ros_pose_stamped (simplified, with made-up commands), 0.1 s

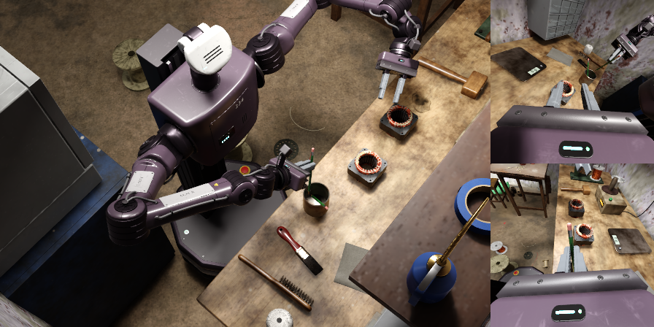R 381 47 218, 12 81 -57, 98 0 21, 6. L 432 354 253, 34 -84 -42, -83 -48 28, 34. Camera 855 -576 1698, -37 30 -88, 75 66 -9
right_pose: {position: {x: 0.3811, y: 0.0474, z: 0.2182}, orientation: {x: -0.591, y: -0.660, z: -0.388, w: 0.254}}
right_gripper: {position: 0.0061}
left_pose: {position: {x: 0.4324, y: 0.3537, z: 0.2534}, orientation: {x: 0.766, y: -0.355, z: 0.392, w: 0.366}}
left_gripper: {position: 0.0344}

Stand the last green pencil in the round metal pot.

right_pose: {position: {x: 0.3811, y: 0.0467, z: 0.2092}, orientation: {x: -0.591, y: -0.659, z: -0.389, w: 0.255}}
right_gripper: {position: 0.0000}
left_pose: {position: {x: 0.4324, y: 0.3538, z: 0.2533}, orientation: {x: 0.765, y: -0.355, z: 0.392, w: 0.366}}
